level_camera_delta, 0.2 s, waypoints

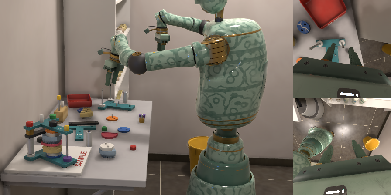R 94 439 2421, 0 100 -1, -26 1 96, 60. L -161 522 2075, -20 97 13, 53 -1 85, 43. Base. Camera 1486, 1 28 96, 100 -3 0

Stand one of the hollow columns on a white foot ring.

R499500500501501500500 L500480460499500500500 B500501500
